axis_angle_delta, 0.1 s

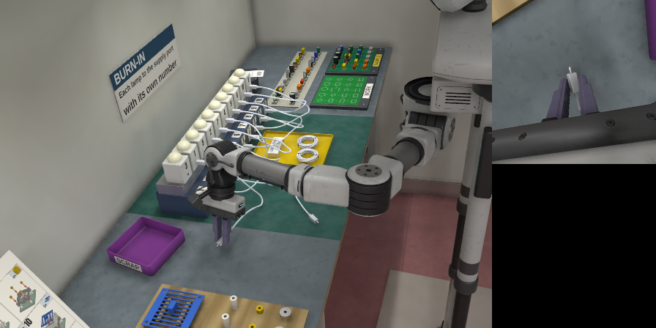R 707 331 52, 5 25 -97, 98 -21 0, 14. Base. Camera 209 1192 926, 35 -75 -56, -93 -34 -13

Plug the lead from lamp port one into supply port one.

position: 1.8 -3.1 0.6; rotation: 0.00 0.00 -1.00 15.5; gripper: 0.0
base: 0.0 0.0 0.0
